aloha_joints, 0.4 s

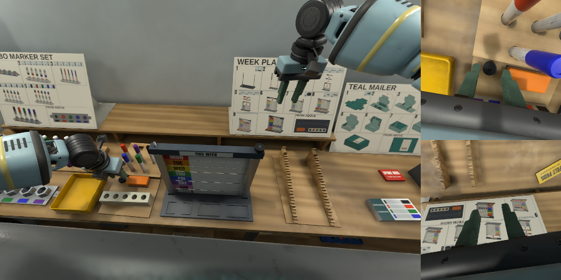R joints 110 27 -91 68 96 -96 -147, 572 -199 320, 0 0 -100, -15 99 0, 36. L joints 84 67 -103 106 65 -56 47, 426 376 51, 21 -1 -98, -2 -100 1, 36. Torso joints 504. Base. Head 4 48. Camera 111 5 627, 67 5 -74, 7 -100 0
[1.461, 1.167, -1.795, 1.855, 1.131, -0.979, 0.828, 0.32, 1.916, 0.473, -1.583, 1.189, 1.673, -1.678, -2.572, 0.33, 0.504, 0.000, 0.000, 0.000, 0.068, 0.837]

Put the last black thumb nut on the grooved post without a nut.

[1.408, 1.130, -1.803, 1.796, 1.100, -0.926, 0.835, 0.32, 1.917, 0.474, -1.583, 1.191, 1.673, -1.678, -2.571, 0.33, 0.504, 0.000, 0.000, 0.000, 0.067, 0.837]
